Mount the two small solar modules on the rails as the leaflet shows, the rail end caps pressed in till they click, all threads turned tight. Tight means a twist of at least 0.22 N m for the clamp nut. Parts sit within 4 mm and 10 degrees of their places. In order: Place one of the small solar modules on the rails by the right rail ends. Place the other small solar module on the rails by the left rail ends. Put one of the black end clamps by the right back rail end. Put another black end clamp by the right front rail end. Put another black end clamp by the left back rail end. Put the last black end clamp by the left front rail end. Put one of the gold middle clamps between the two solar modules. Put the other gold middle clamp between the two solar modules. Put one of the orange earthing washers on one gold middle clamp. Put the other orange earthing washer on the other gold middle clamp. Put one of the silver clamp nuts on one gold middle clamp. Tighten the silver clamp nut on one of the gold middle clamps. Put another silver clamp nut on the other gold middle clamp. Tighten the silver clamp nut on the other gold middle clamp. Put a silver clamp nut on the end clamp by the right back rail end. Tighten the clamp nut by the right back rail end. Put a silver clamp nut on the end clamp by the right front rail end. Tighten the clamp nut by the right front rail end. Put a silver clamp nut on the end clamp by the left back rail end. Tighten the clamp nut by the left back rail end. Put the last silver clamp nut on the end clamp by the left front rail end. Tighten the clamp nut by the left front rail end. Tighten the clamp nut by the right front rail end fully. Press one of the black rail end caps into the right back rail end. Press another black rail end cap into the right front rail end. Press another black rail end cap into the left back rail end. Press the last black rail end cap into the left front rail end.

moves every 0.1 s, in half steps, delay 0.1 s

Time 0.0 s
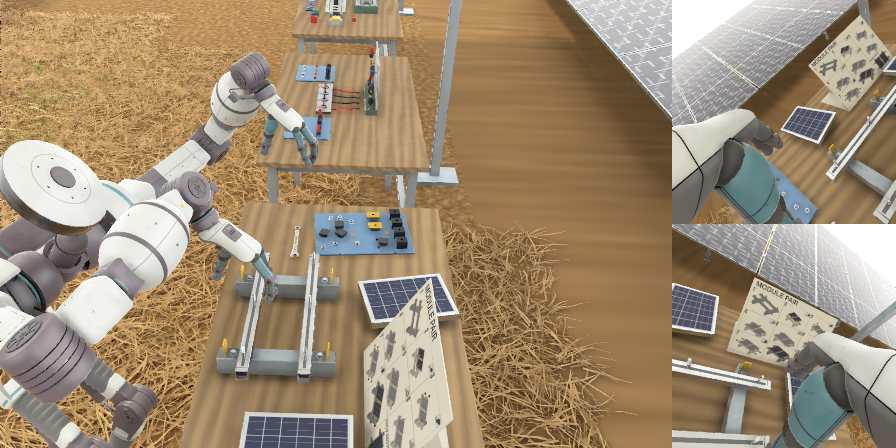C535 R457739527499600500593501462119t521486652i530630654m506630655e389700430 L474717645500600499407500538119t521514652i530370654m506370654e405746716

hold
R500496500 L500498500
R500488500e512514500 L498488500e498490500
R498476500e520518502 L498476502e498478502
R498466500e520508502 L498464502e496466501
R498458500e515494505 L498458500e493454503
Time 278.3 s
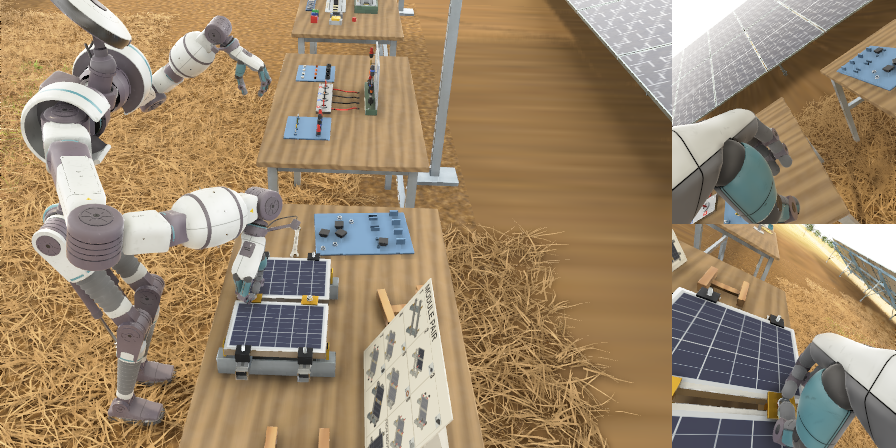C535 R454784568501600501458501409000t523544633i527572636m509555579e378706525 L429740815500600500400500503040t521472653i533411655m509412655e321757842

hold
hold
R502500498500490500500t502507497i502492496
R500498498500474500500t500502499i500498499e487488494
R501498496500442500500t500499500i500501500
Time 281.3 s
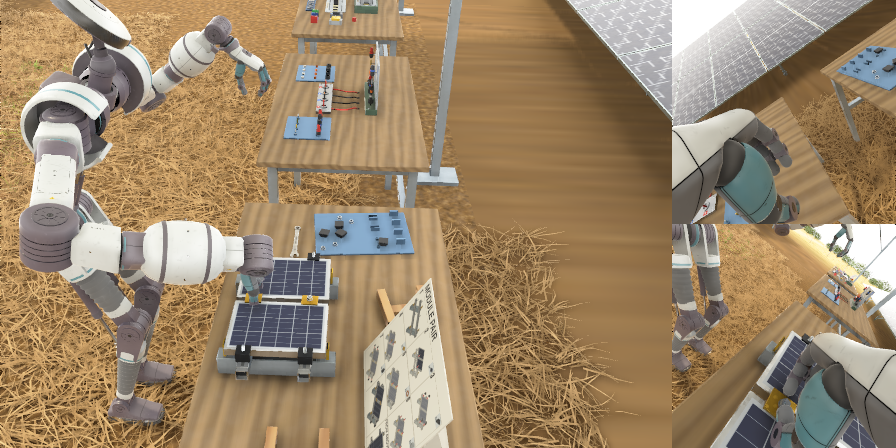C535 R456784568502600500472500596006t524540633i526577636m509554593e363702519 L430740815500600500400500503040t521472653i533411655m509412655e321757842

R497504504497390504500
R498502502495404503500t500503500i501496499
R498504502495432503500t500505500i501494500
hold
R500500500497506504500t500499500i500495500
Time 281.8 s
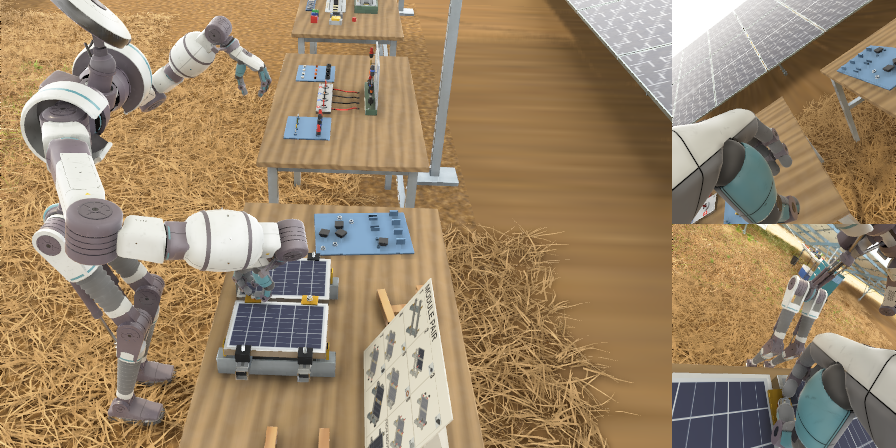C535 R456784568501600501417500555000t524543634i527572636m509554593e378703525 L430740815500600500400500503040t521472653i533411655m509412655e320757842

R500502498498546502500t500501499i500498499e478496488
R500502498500580500500t500503498i500497498m500500498
R501502496500602500500t501505498i501497498m500500497
R501500496502610500500t501504499m500500497e407494465
R501502496502610498500m500500497
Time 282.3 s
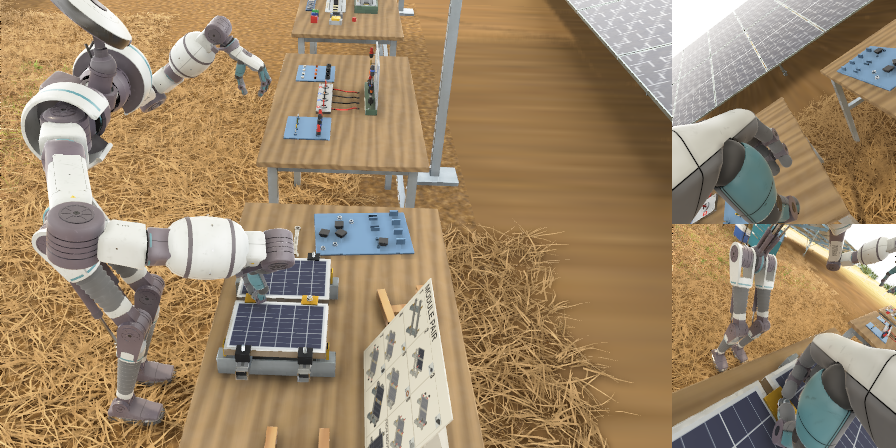C535 R456784568499600499471501596000t524543633i527571635m509554590e365702520 L430740815500600500400500503040t521472653i533411655m509412655e321758842

R499502496502610498500t501504499i500496499m500500497
R497500495502606498500t501505498i500495498m500500497
R496502497502596498500
R498502498501586496500
R498502498501576496500t501506498i501493497m500501498
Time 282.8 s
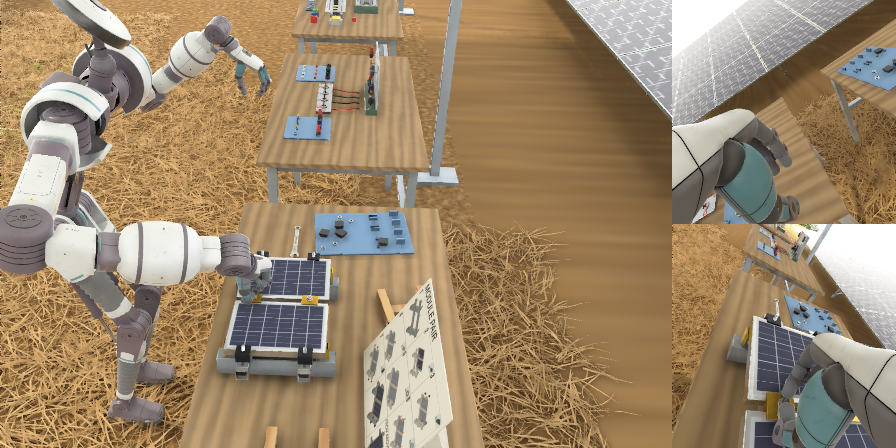C535 R456784567498600499556502583000t524543632i527571636m509554586e341700514 L429740815500600500400500503040t521472653i533411655m509412655e321758842

R496502497501568496500
R496502499500562498500t501507498i501492496m500500498
R496504499500560498500
R496504499500560498500t502508497i502491495m500500498
R496504499500560498500
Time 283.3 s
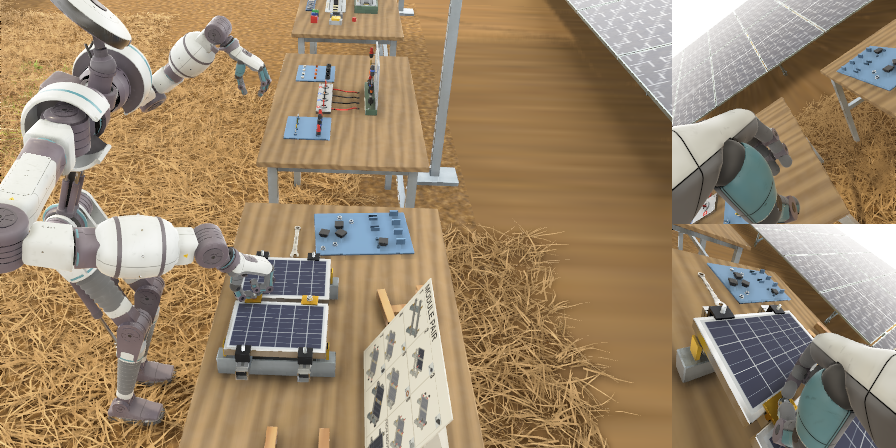C535 R456784567499600500592501539000t524544633i527572636m509555584e331699513 L429740815500600500400500503040t521472653i533411655m509412655e321757842

R498504500500560500500t502509496i502490494m500501498
R498504500500562500500
R498504502500566498500t502510496i502489494m500500498
R498502500500568498500
R498502500500574500500i503487493m500500498
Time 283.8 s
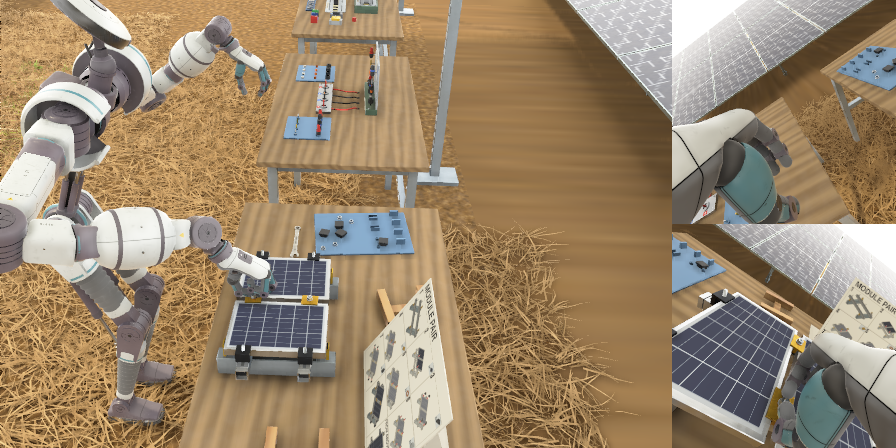C535 R455784567500600501599501484000t524544633i527572636m509555581e333700513 L429740815500600500400500503040t521472653i533411655m509412655e321757842

R498504502498584500500t502511495e566506506
R498504502498592500500
R500504502498602500500
R499504504500608502500e621510526
R501504504500610502500
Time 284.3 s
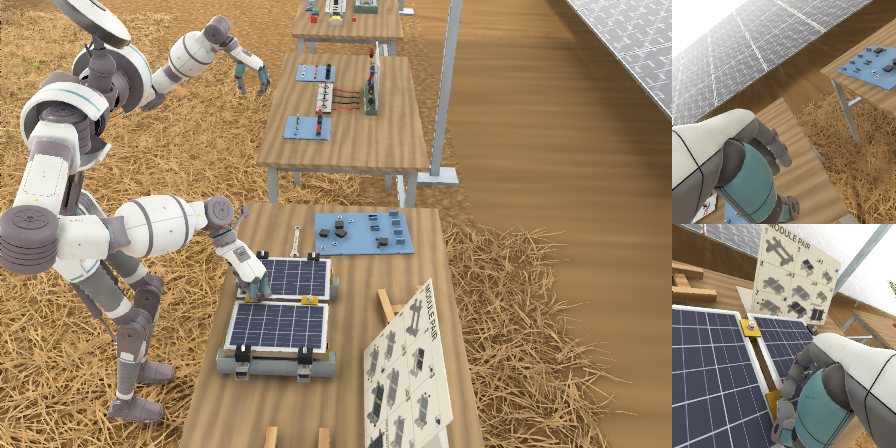C535 R454784567501600502553501415000t525544633i529571636m509555580e353702516 L429740815500600500400500503040t521472653i533411655m509412655e321757842

R502504502498610502500
R502504502497610504500e611518540
R504504503497604504500
R504504503497580504500e568512531
R504504501498550502500
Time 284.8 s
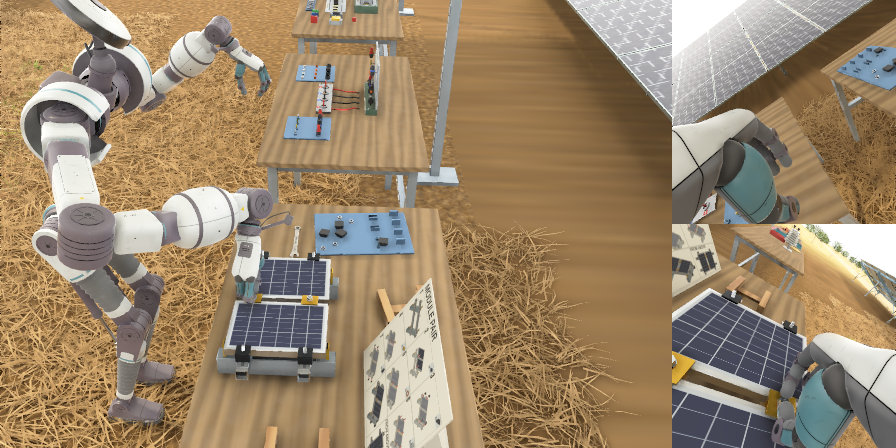C535 R454784568501600500467501406000t524544633i529571636m509555580e377706525 L429740815500600500400500503040t521472653i533411655m509412655e321757842

R502504498500524502500
R502504498
hold
hold
R502502498500492500500t501508497i500491495m500500499
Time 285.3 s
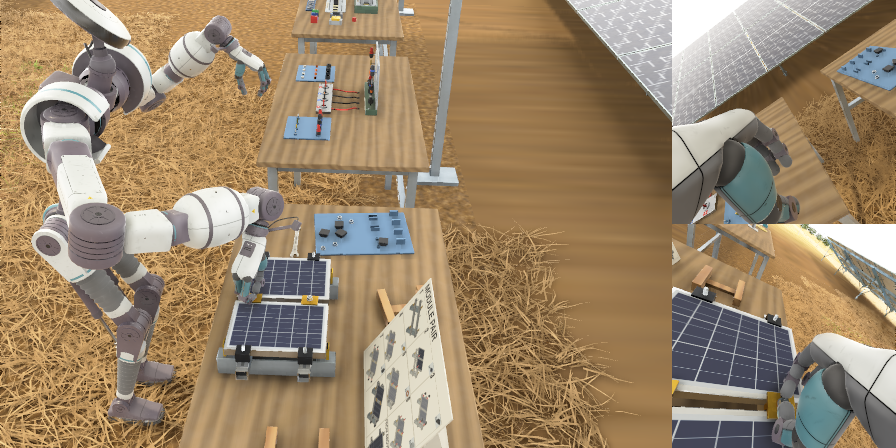C535 R454784568500600500457500410000t524544633i529571636m509555580e379706526 L429740815500600500400500503040t521472653i533411655m509412655e321757842

R503500496500476500500t500502499i500497498m500500499
R503500496500442500500t500499500i501500500m500500501
R503500496498410500500i501501500m500500501e436482470
R501500496498394500500t500499500i500502500
R498498498500390498500t500499500
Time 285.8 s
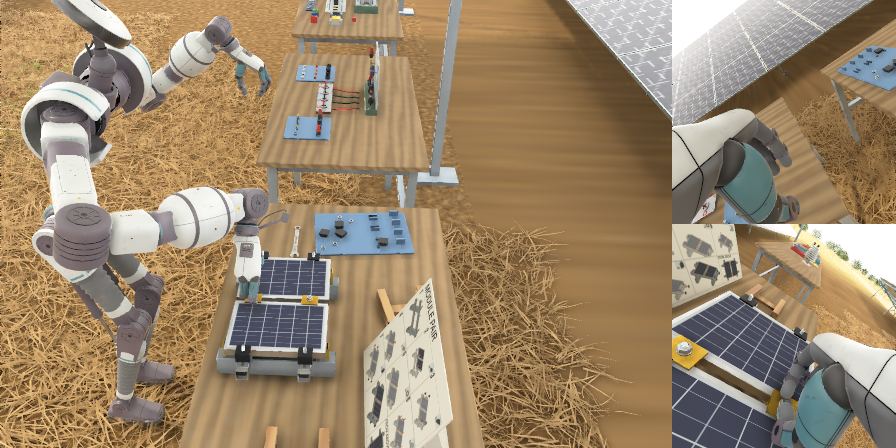C535 R455784567499600500514500401001t524542633i529572636m509555580e368703521 L430740815500600500400500503040t521472653i533411655m509412655e321757842

R498500498500388498500t500496500i500504500
R499500496500388498500
R500498498502392498500t500498500i499504500m500499505
R502498498502398498500t500501500i498502500m500499508
R502498500503408496500t500501500m500499509
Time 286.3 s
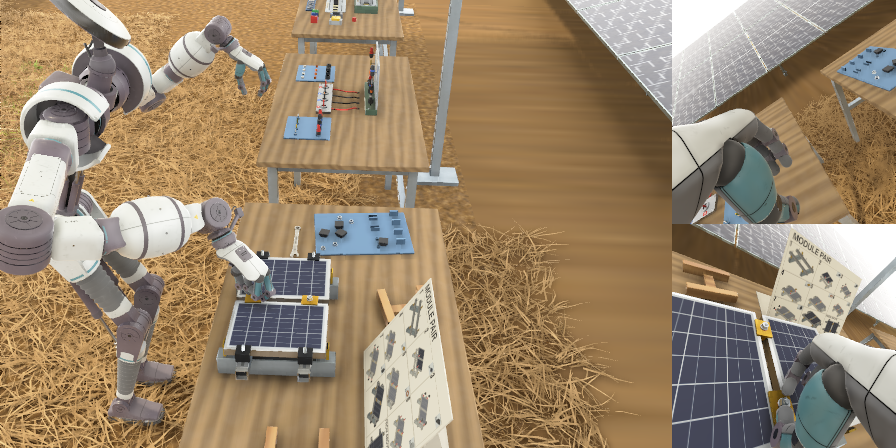C535 R455784567498600499590501456006t524539633i528577636m509554585e340701514 L429740815500600500400500503040t521472653i533411655m509412655e320757842

R502500498503420496500m499500507
R502500498504428499500m499500505
R502500498504432499500
R502498498502436498500
R502498500502440498500
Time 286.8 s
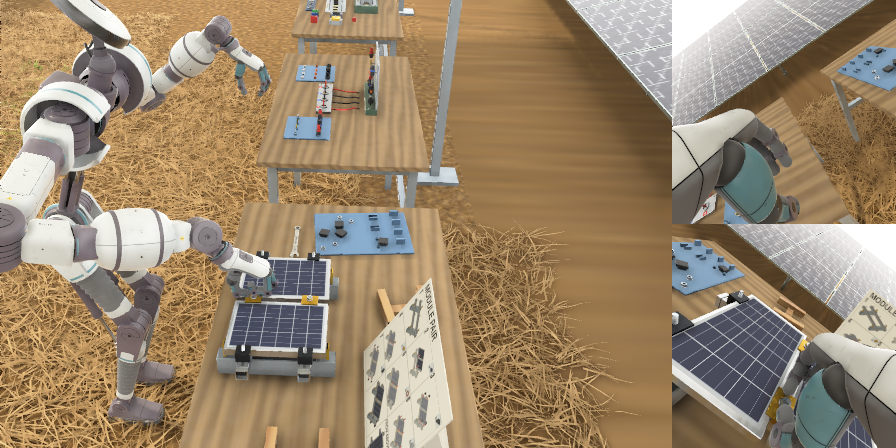C535 R455784567499600499599501515006t524540633i527577636m508554592e331699513 L429740815500600500400500503040t521472653i533411655m509412655e320757842

R502500500502442500500
R502500500502442500500
R504498501502440500500
R504498501502440502500
R502500502502438502500
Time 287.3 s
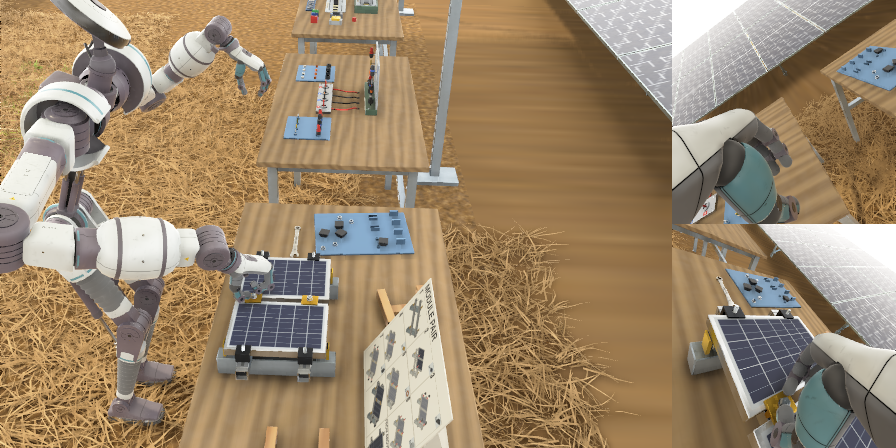C535 R456784567500600499574501567006t524540633i527577636m508554592e335700513 L429740815500600500400500503040t521472653i533411655m509412655e321757842

R501500504502430502500e554500504
R502500502502424502500
R504496503500408500500
R504498503500398502500
R499502504499394504500e611506528
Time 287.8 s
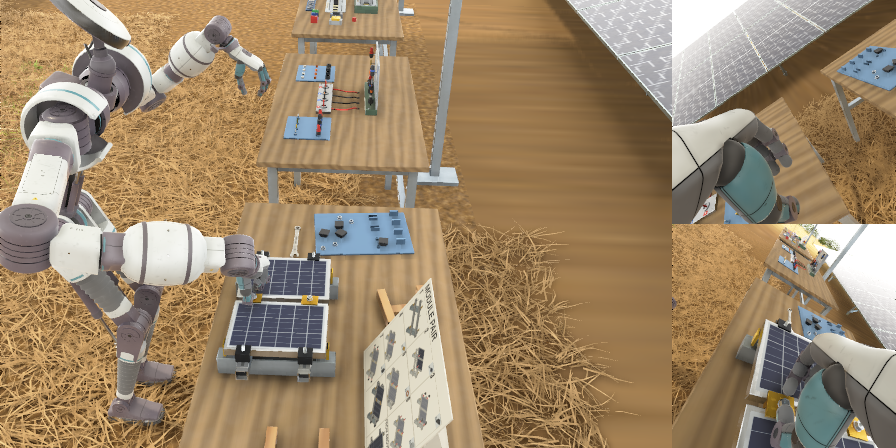C535 R456784567501600500511500599006t524540633i527577636m508554592e352701516 L429740815500600500400500503040t521472653i533411655m509412655e321757842

R499500504499390504500
R499500504498388502500
R497506504495388503500e601504539
R500504502495404503500t500503500i500496499
R500500500495432503500t500505500i500494499
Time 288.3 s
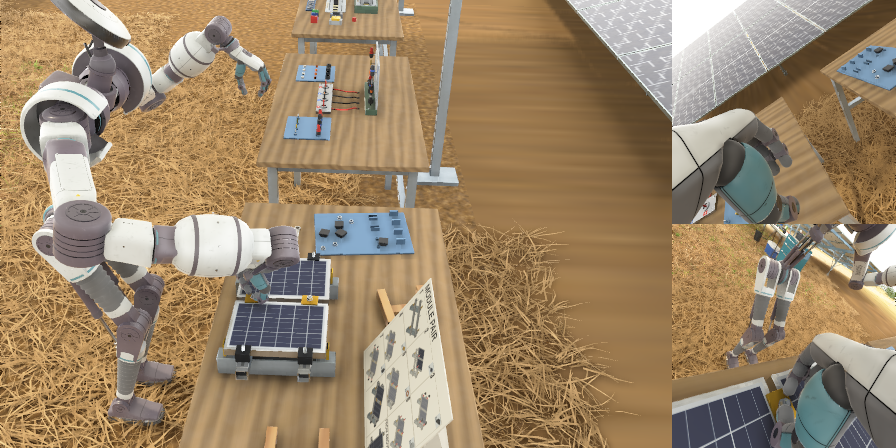C535 R456785568502600501429500571006t524540633i527577636m508554592e372702523 L429740815500600500400500503040t521472653i533411655m509412655e320757842

R498500498497470504500
R498500498497508504500t500498500i501495500
R498502500498546502500t500501499i500498499
R500502498500580500500t500503498i500498498m500500498e444496474
R501500496500602500500t500505499i500498499m500500497
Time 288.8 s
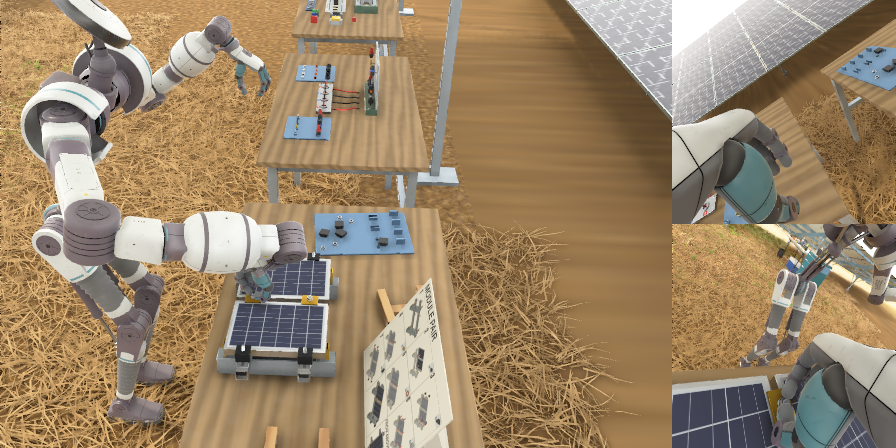C535 R456785568500600499436500577000t524542633i527571635m508554592e374702523 L430740815500600500400500503040t521472653i533411655m509412655e321758842

R501500496500610500500t501504499m500500497
R501500496502610498500i501497499m500500497e394492467
R499500496503610496500t502504499i501496499m500500497
R498500498503606496500
R496502497502596498500t501505499i500495498m500500498
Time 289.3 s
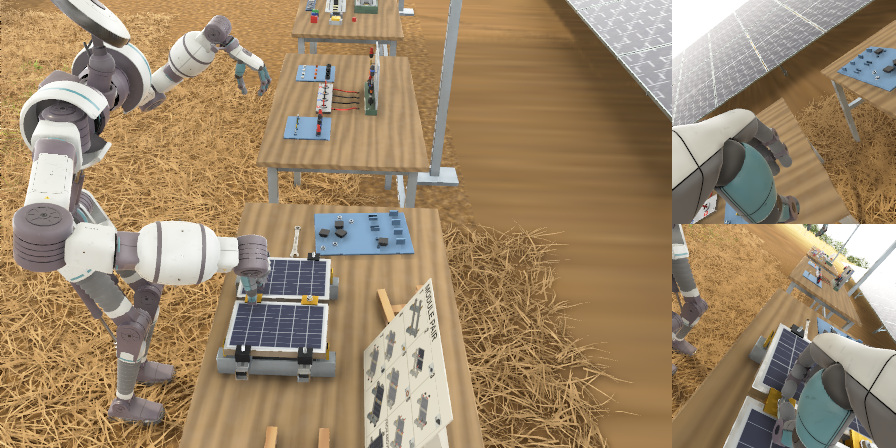C535 R456784567499600499528501596000t524543633i527571636m508554587e349700515 L429740815500600500400500503040t521472653i533411655m509412655e320757842

R496502497502586498500t501505498
R496504499501576496500t502506498i501494497m500500498
R496504499501568496500
R496504499500564498500t502507497i502493496m500501498
R496504499500562498500
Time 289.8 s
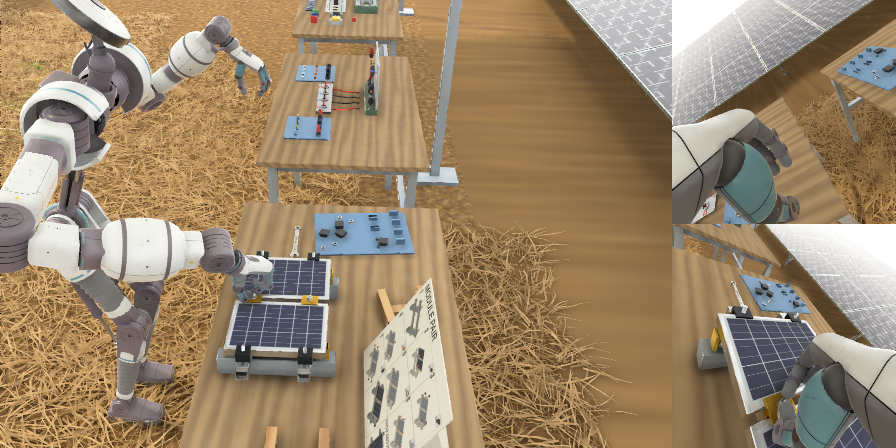C535 R456784567499600500578501563000t524544633i527572636m508554585e336699514 L429740815500600500400500503040t521472653i533411655m509412655e320757842

R496504501500560498500t501507497i501491495m500500498
R496504501500560498500
R498504502500560500500t501508497
R498504502500562500500t502509497i502490495m500501499
R498502502500564498500
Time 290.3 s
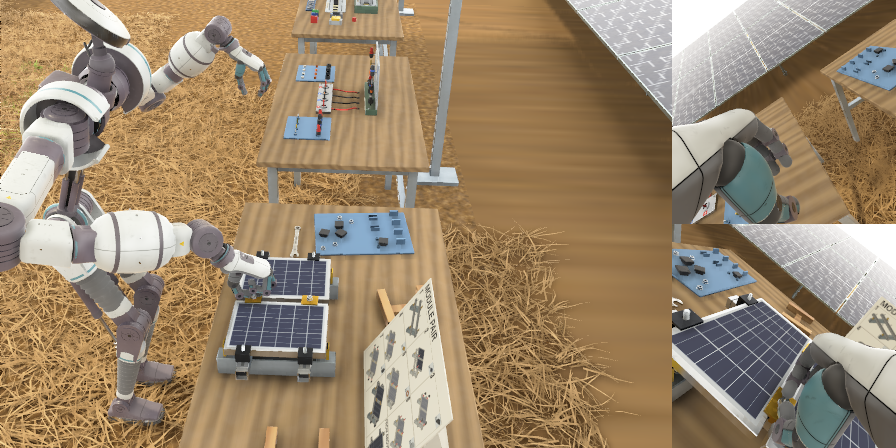C535 R455784567499600500600501508000t524544632i527572636m508555582e331699513 L429740815500600500400500503040t521472653i533411655m509412655e320757842

R498502502500568498500t502510496i502488494m500501498
R498504502500574498500
R500504502498584500500
R500504502498594500500t502511495i503487493m501500498e586508509
R500504502500602500500
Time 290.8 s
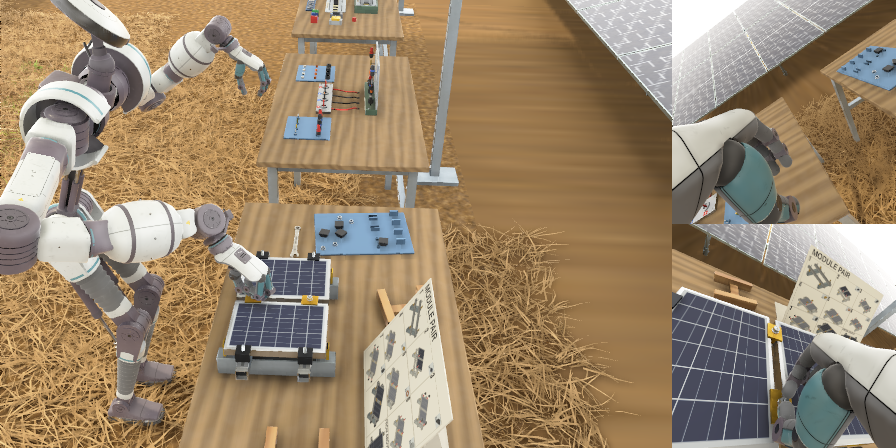C535 R455784567500600501582501443000t524544633i527572636m509556580e342701514 L429740815500600500400500503040t521472653i533411655m509412655e320757842

R500504502500612500500
R502504502498614502500e632508534
R502504502497610504500
R504504503497610504500
R504504503500604502500
